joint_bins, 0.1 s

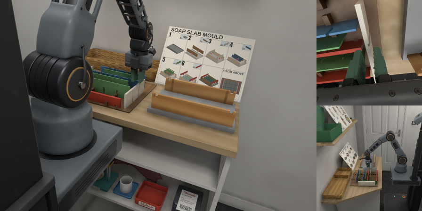R joints 3 22 114 0 45 -3, 472 -20 94, 0 0 -100, 0 -100 0, 17. Torso joints 505. Base. Camera -315 -343 415, 86 24 -46, 32 -94 11

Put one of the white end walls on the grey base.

128 132 129 128 123 128 47 128 128 128 128
